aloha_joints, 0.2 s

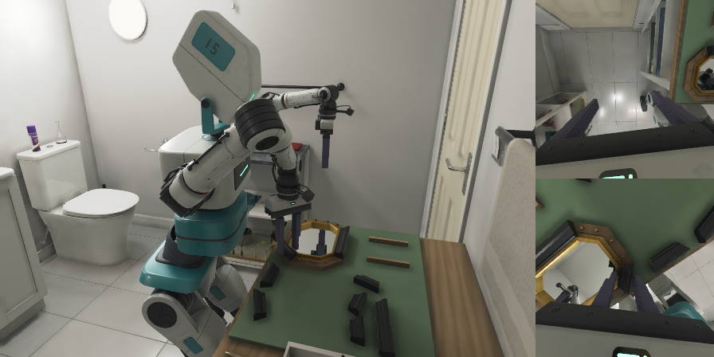R joints 135 20 -125 130 -62 55 140, 296 -86 55, 0 -1 -100, -79 -61 0, 39. L joints 141 69 -121 105 -69 103 -147, 390 380 182, 0 0 -100, 0 -100 0, 124. Torso joints 272. Base. Camera 406 -1039 642, -16 92 -36, 99 17 -1
[2.467, 1.213, -2.113, 1.837, -1.208, 1.791, -2.563, 0.97, 2.364, 0.354, -2.174, 2.272, -1.084, 0.959, 2.447, 0.30, 0.272, 0.000, 0.000, 0.000]

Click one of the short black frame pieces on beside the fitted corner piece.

[2.467, 1.212, -2.113, 1.838, -1.208, 1.791, -2.562, 0.97, 2.404, 0.410, -2.156, 2.278, -1.037, 1.010, 2.420, 0.33, 0.272, 0.000, 0.000, 0.000]
